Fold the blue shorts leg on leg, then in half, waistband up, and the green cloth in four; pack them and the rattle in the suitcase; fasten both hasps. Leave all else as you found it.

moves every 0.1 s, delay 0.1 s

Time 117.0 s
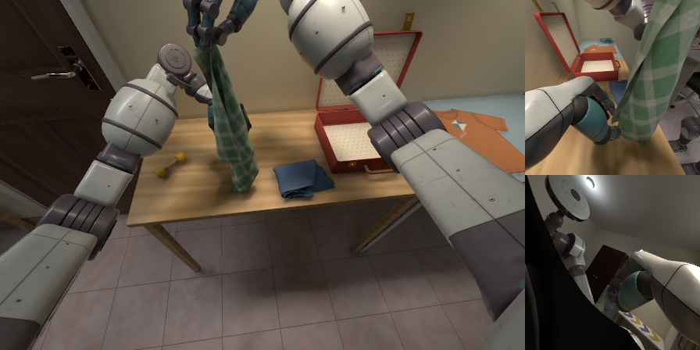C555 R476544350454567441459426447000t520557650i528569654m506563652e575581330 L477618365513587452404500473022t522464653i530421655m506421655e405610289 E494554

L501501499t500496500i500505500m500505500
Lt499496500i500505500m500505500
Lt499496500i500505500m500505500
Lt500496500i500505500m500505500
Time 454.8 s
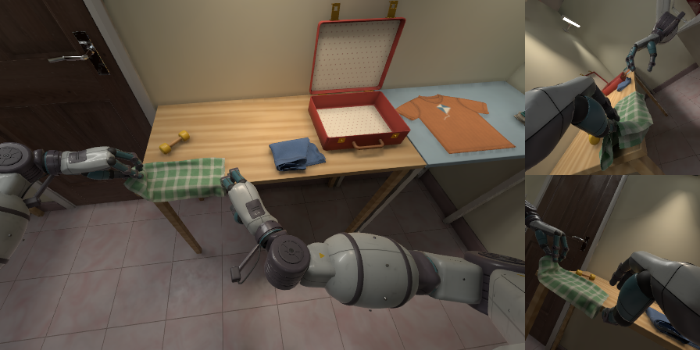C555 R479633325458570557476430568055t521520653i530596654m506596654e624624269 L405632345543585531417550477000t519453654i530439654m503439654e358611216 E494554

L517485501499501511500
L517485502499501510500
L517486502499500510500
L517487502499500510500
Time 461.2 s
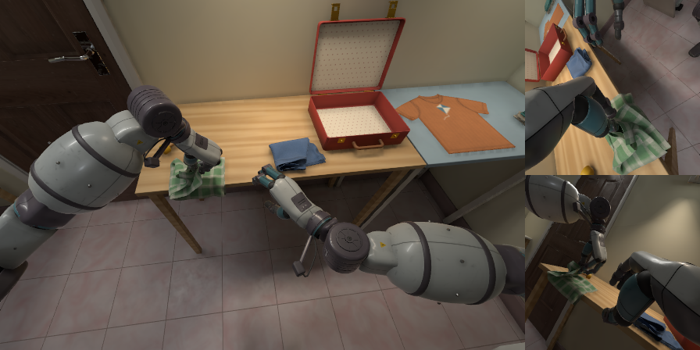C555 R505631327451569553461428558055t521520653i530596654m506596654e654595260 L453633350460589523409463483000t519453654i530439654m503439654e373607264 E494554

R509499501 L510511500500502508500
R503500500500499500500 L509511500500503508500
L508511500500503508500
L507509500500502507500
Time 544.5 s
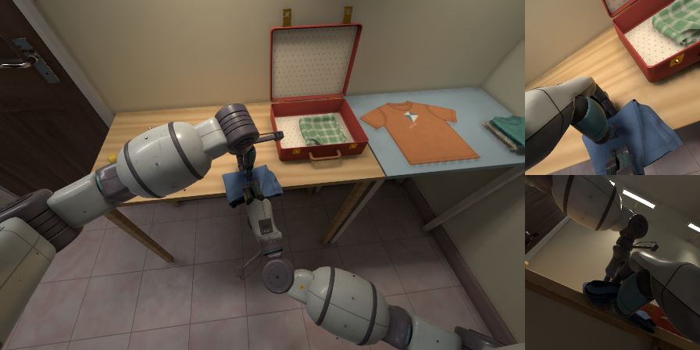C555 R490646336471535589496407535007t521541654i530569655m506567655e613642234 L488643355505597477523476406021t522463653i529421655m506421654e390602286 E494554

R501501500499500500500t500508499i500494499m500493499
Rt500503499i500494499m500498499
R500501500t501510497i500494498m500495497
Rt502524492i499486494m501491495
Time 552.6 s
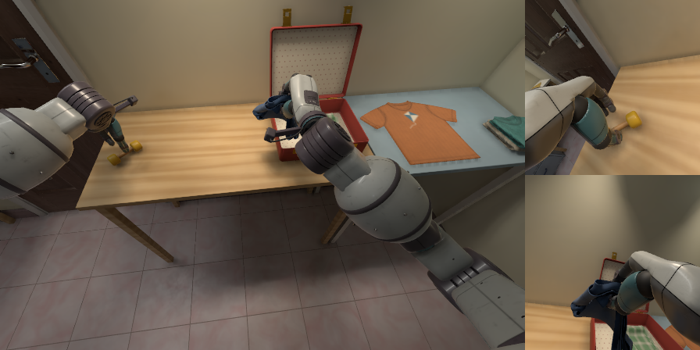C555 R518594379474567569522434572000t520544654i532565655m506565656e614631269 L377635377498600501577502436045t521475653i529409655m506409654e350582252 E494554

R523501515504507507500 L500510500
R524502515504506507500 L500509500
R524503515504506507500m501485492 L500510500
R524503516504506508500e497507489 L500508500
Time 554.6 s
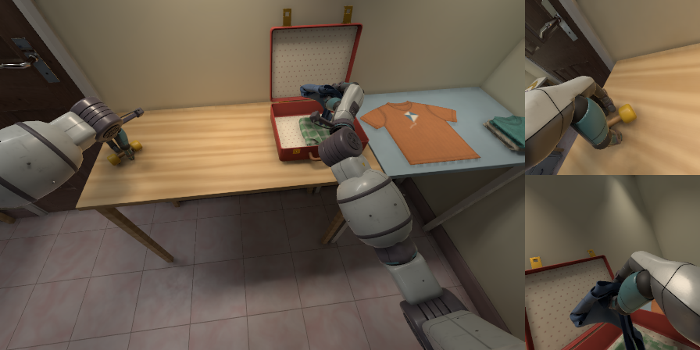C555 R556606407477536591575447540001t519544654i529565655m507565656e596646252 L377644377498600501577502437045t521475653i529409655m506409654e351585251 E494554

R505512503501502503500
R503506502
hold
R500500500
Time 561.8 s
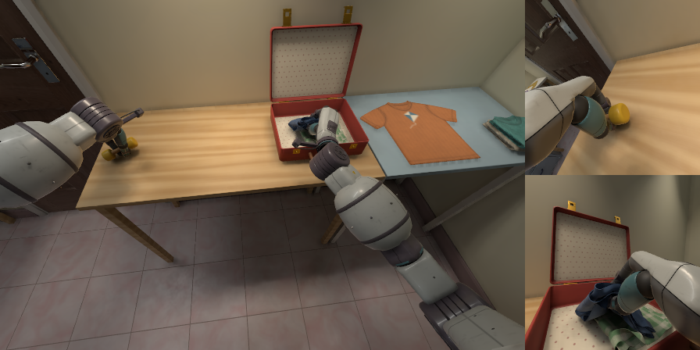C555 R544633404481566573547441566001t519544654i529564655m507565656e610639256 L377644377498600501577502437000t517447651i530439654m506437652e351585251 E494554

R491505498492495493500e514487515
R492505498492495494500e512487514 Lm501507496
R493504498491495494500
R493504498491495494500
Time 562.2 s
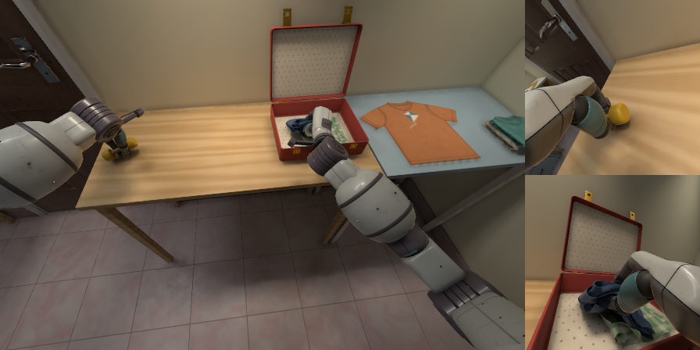C555 R541636403483575564536445575001t519544654i529564655m507565656e614634262 L377644377498600501577502437000t517447651i530440654m506437652e351585251 E494554

R493504498491495494500
R494504498492495495500
R495503498492494496500
R497502498492494496500
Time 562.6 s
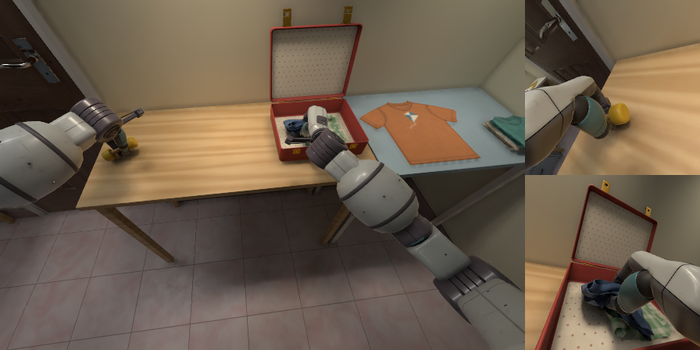C555 R538638401486584553526451583001t519543654i529564655m507565656e617629268 L377644377498600501577502437000t517447651i530440654m506437652e352585251 E494554

R498502498493495497500
R497502498493495498500
R498502498493496498500
R499501498494496498500
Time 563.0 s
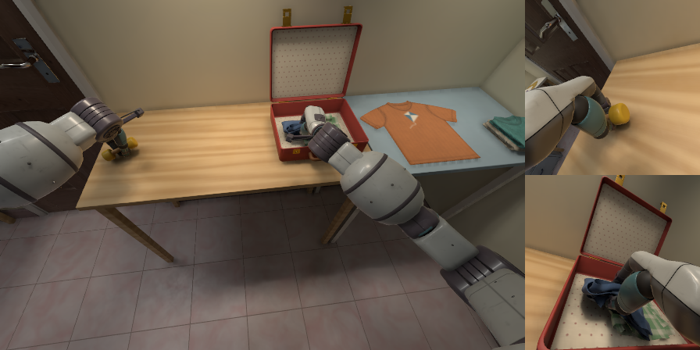C555 R537639400487589543517459590001t520543654i529564655m507565656e620625272 L377644377498600501577502437000t517447651i530440654m506437652e351585251 E494554

R499501499495496498500
R500500499496497499500
hold
R500500500
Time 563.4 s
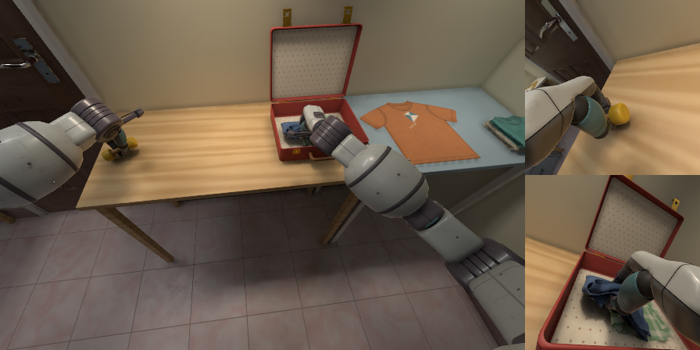C555 R537640399487592537512464593001t520543654i529564655m507565656e621622274 L377644377498600501577502437000t517447651i530440654m506437652e351585251 E494554

hold
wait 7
Lt506473488i498524488
hold
hold
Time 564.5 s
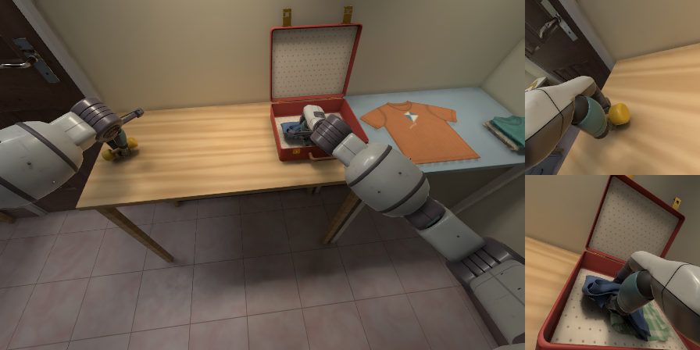C555 R537640400487592537512465593001t520543654i529564655m507565656e621623274 L377644377498600501577502437000t517447651i530440654m506437652e351585251 E494554

R500499499
R500499498t505528489i500486493m499494495e502498501 Li497522489
R500499498t503503497i501511500m498512498e502498501
R499499498t502483499i501523500m499524499e501499501
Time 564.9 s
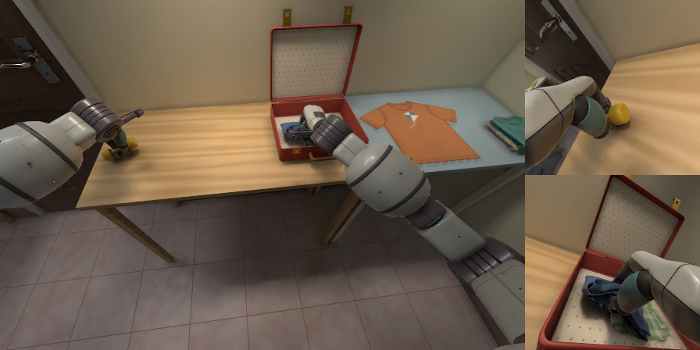C555 R537640399487592537512465593003t520545653i530568655m506568655e622622274 L377644377498600501577502437000t517447651i531441654m506437652e351585251 E494554

R499498498t502477500i500525499m500519499e500499501
R500499498499501500500t500477501i500520499m500517500
R500499498t500491500i500508500m500508500
R500499499t500499500
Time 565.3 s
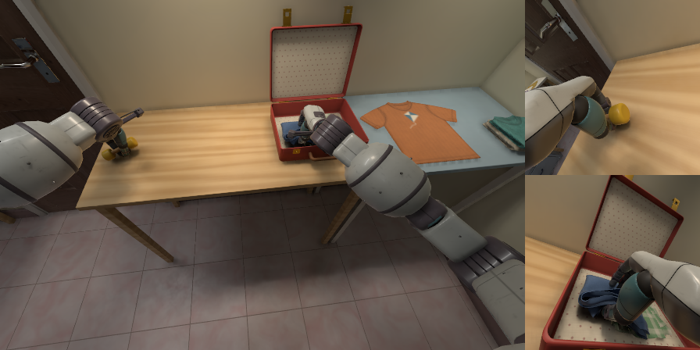C555 R536639398487592536513465593051t521521653i530593654m506592654e622622274 L377644377498600501577502437000t517447651i531441654m506437652e351585251 E494554

R500498499t500502500
R500498498499500500500i500499500
hold
R500499498
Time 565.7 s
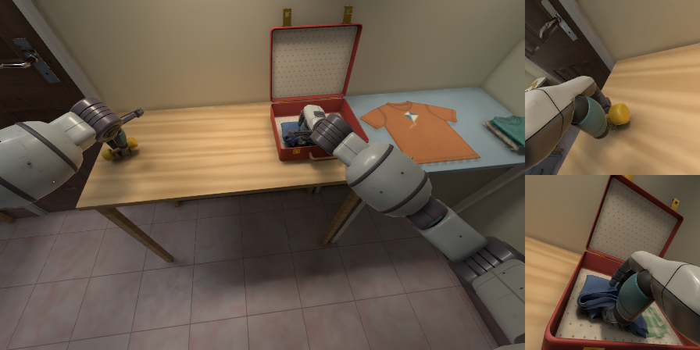C555 R536638397487593535513466593049t522523653i530593654m506593654e622622275 L377644377498600501577502437000t517447651i531441654m506437652e351585251 E494554

R500499498
R500498498499500500500
R499498498
R499498498
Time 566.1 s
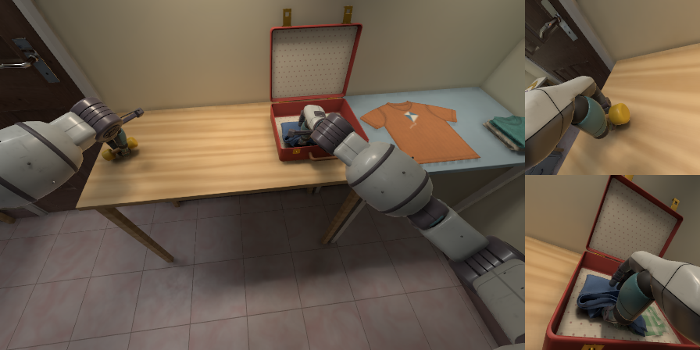C555 R536638396487593535513467593049t522523653i530592654m506593654e622622275 L377644377498600501577502437000t517447651i531441654m506437652e351585251 E494554

R499499498
R500498498
R500496498
R500493498
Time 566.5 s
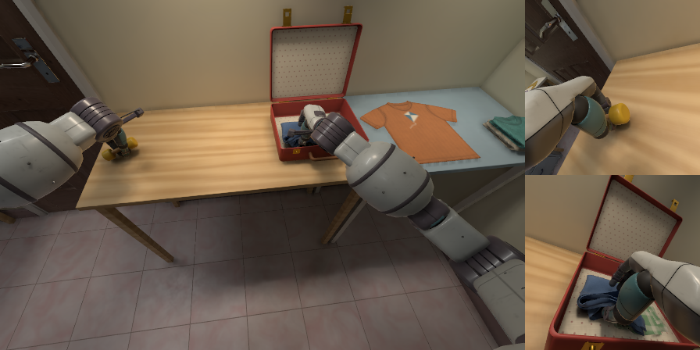C555 R536637396487593535513467593049t521523653i530592654m506593654e623621274 L377644377498600501577502436000t517447651i531441654m506437652e351585251 E494554

R500490498
R500489497499500500500
R500487496499499500500
R500485496e506493504
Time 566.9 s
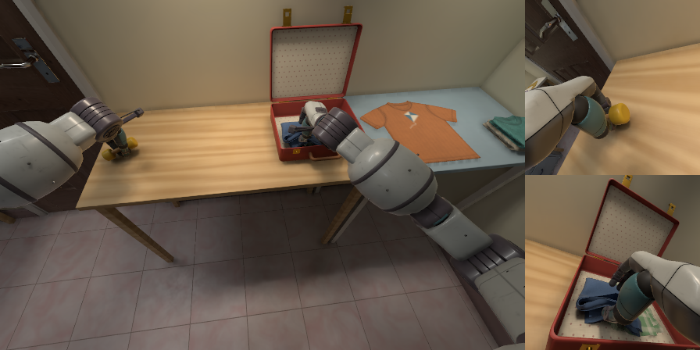C555 R536632394487593534512467594049t522523653i530592654m506593654e623620275 L377644377498600501577502437000t517447651i531441654m506437652e352585251 E494554

R501484496500499500500e507491504
R502483495499498500500
R503483494499497501500
R503483494499497501500
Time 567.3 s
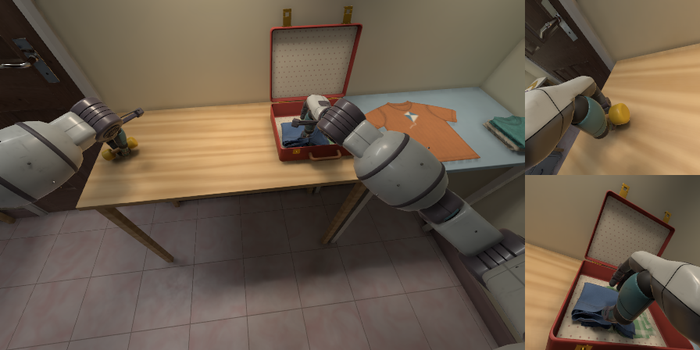C555 R537625392486593533510468594049t522523653i530592654m506593654e627616277 L377644377498600501577502437000t517447651i531441654m506437652e352585251 E494554

R504483495499497500500
R504483495498497500500
R505485495498497500500
R506486496498497500500
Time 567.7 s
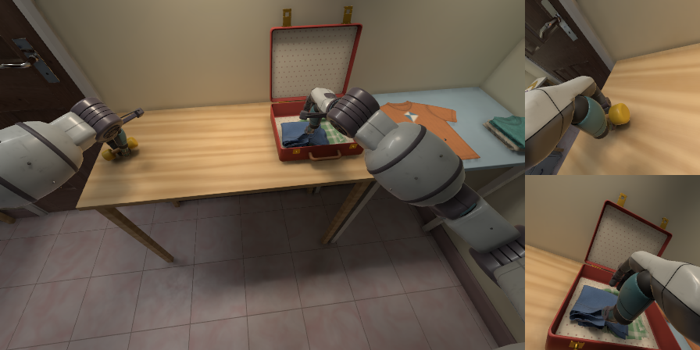C555 R538618390484594531506470595049t522523653i530592654m506593654e630612278 L377644377498600501577502436000t517447651i531441654m506437652e352585251 E494554

R506488497498497500500
R506489497499497501500
R506491497499498500500
R505492498499498500500
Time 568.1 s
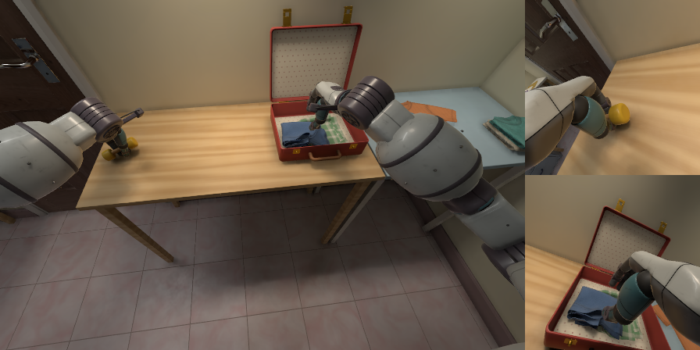C555 R541613388483594528502472596049t522523653i530592654m506593654e634609278 L377644377498600501577502436000t517447651i531441654m506437652e351585251 E494554

R502495499
hold
hold
R507497500 L500498500
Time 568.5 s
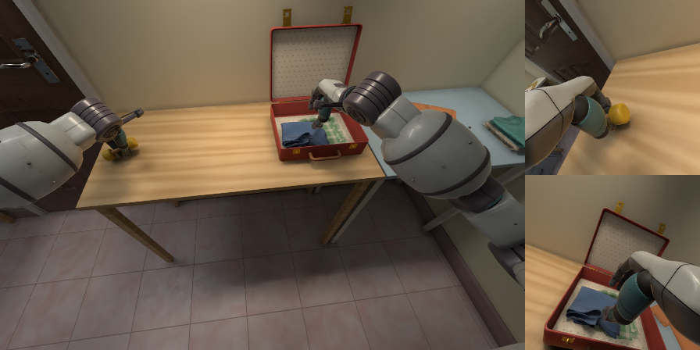C555 R542612388483595527501472596049t522523653i530592654m506593654e635608278 L377644377498600501577502437000t517447651i531441654m506437652e351585251 E494554

R515495499500498499500 L500495500
R522493498500497498500e520482492 L500493500
R525492497500497499500 L501492500
R528490498500497499500 L501492500e498494501
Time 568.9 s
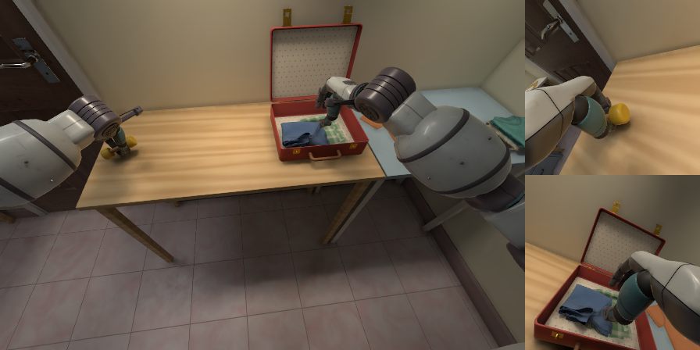C555 R550609387484595527497472596049t522523653i530592654m506593654e642602274 L377642377498600501577502437000t517447651i531441654m506437652e351584251 E494554

R531490499500497498500 L501491500
R534489500500496498500 L501491500
R536489500499496498500 L502492500
R538488502499496498500 L502490500500501500500
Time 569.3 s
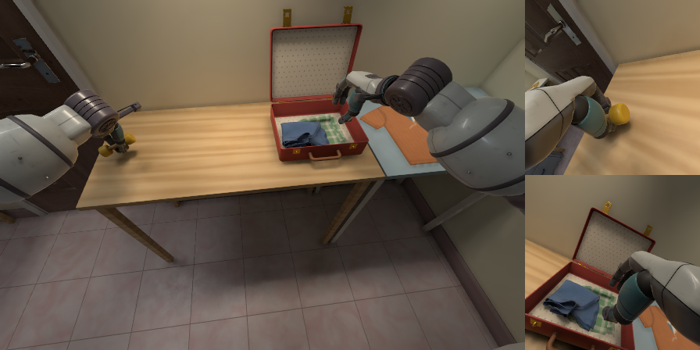C555 R564604387485595526491472596049t522523653i530592654m506593654e653591268 L377638377498600501577502436000t517447651i531441654m506437652e351582252 E494554

R538489504500496497500 L502490500
R538488504500496497500 L502491500500501500500
R538488505499496497500 L504491500500501500500
R538488506499497497500 L505490500500501500500
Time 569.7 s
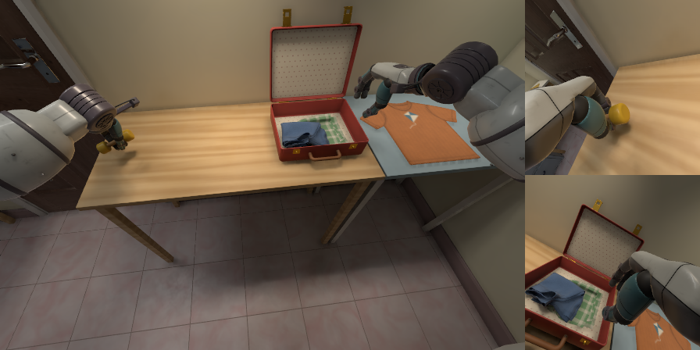C555 R581599389488596525484473595049t522523653i530592654m506593654e661579262 L378634377498600502576502435000t517447651i531441654m506437652e350581252 E494554

R537489506500497497500 L506491500
R534490506500497497500 L505492500500501501500
R532491506499497497500 L505493500
R529492507499497498500 L506494500500501500500
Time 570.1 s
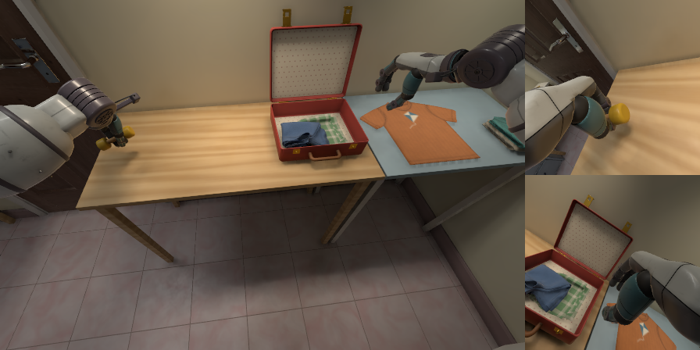C555 R596595392491597524478475594049t522523653i530592654m506593654e666570258 L381630377497600502575503434000t517447651i531441654m506437652e350580253 E494554

R526493507500498498500e506485496 L506495500
R521495505500498498500 L505496500500501500500
R517495504 L504497500
R510496503
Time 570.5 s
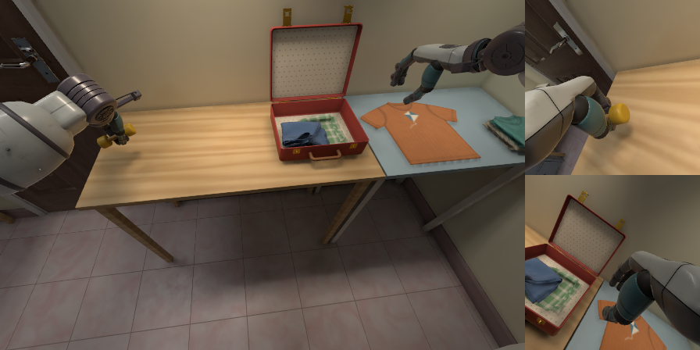C555 R605592395493597523475476594049t522523653i530592654m506593654e667565257 L383628377498600502574503433000t517447651i531441654m506437652e350580253 E494554

R504499501500500499500 Lt507474488i497523488
L500500500
hold
L501499500
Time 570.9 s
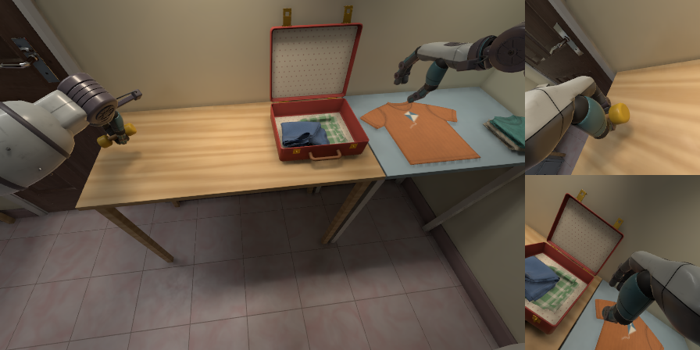C555 R606592395494597523474476594049t522523653i530592654m506593654e668565257 L383628377498600502574503433000t517447651i530441654m506437652e350580253 E494554

R500500500 L506496500501502500500e499496501
L512494500501504500500e500496502
L515492500500505501500e501498503
L518491500500505500500e502499505
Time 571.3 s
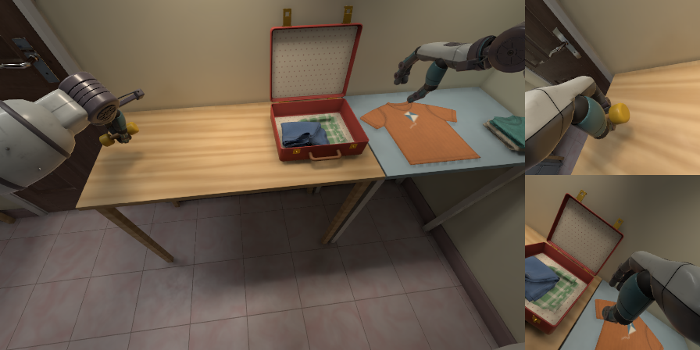C555 R606592395494597523474476594049t522523653i530592654m506593654e667565257 L387626377497600503571504430000t517447651i530441654m506437652e350579254 E494554

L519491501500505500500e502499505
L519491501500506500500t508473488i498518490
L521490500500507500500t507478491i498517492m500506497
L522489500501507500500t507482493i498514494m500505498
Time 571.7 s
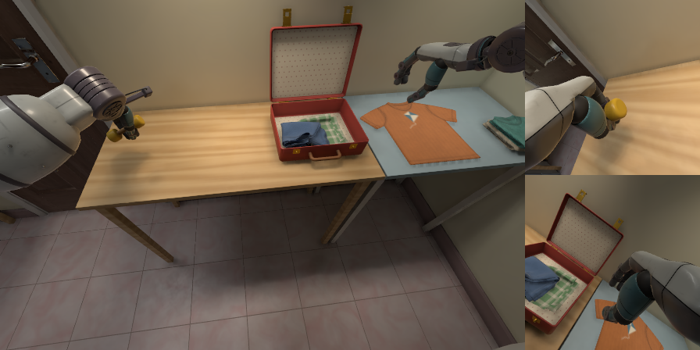C555 R606592395494597523474476594049t522523653i530592654m506593654e667565257 L396622377497600503565504424000t517446650i531441654m506436653e351579256 E494554

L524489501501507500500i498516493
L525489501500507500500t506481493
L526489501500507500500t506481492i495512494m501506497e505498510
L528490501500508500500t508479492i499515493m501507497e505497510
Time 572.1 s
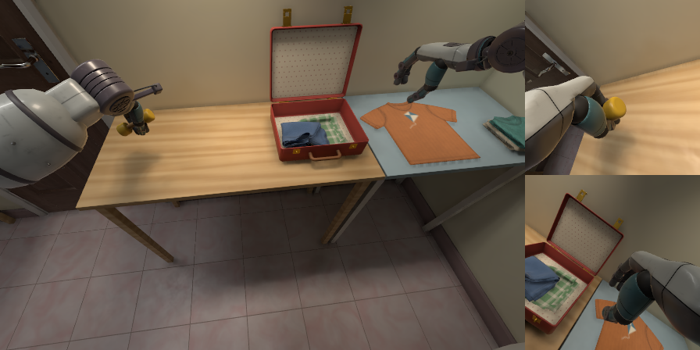C555 R606592395494597523474476594049t521523653i530592654m506593654e667565257 L407617378497600505556506417000t516446651i530444653m506436653e353579260 E494554

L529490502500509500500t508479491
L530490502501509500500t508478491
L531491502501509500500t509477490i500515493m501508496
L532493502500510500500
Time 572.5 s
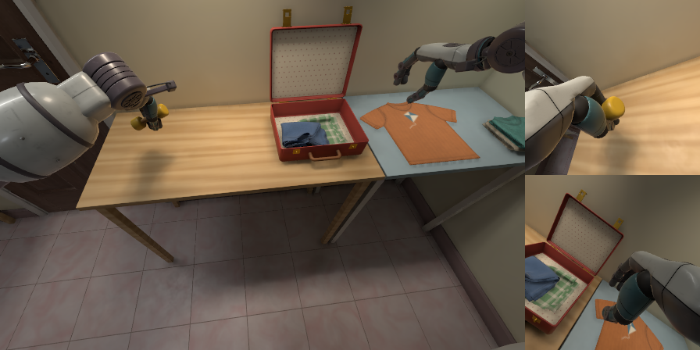C555 R606592395494597523474476594049t522523653i530592654m506593654e667565257 L419613379497600506544507411000t515446651i528444652m506435654e356580265 E494554

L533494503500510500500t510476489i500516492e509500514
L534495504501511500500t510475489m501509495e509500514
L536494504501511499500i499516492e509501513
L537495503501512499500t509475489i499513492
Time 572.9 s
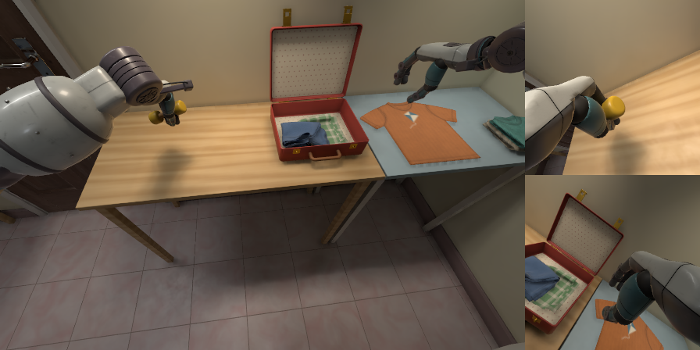C555 R606592395494597523474476594049t522523653i530592654m506593654e667565257 L434610381498600507530508405000t516445650i530445652m506435654e361580271 E494554

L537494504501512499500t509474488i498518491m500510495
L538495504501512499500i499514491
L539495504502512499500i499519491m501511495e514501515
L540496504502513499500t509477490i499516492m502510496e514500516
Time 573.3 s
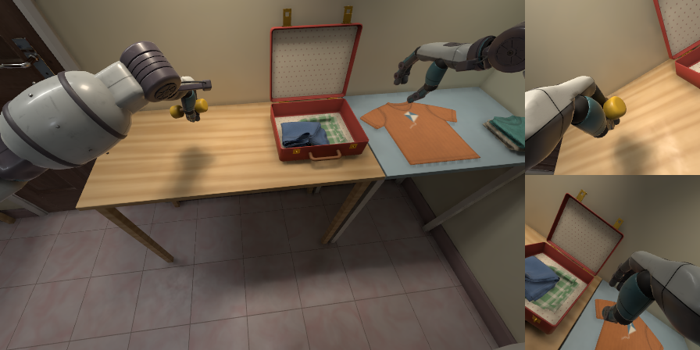C555 R606592395494597523474476594049t522523653i530592654m506593654e667565257 L451608383500600509512509401000t515444650i529444653m505435654e366581278 E494554

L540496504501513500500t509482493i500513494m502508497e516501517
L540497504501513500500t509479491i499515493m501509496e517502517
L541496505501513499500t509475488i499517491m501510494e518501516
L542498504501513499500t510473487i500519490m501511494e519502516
